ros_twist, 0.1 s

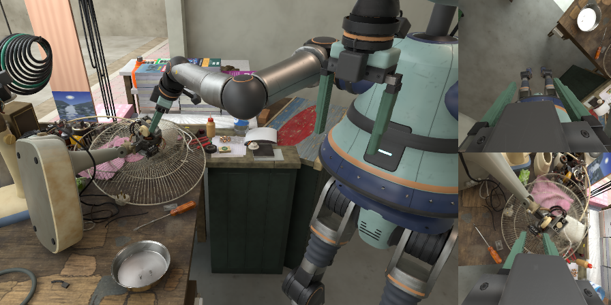R 327 -622 270, 13 -51 -85, -70 -65 29, 35. L 348 -2 483, 0 0 -100, 0 -100 0, 80. Camera 786 185 723, -59 -61 -53, -72 70 1

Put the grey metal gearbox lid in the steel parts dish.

right_twist: {linear: {x: 0.040, y: 0.082, z: -0.039}, angular: {x: 0.11, y: 0.25, z: 0.63}}
right_gripper: {position: 0.039}
left_twist: {linear: {x: 0.000, y: 0.000, z: 0.000}, angular: {x: 0.00, y: 0.00, z: 0.00}}
left_gripper: {position: 0.080}
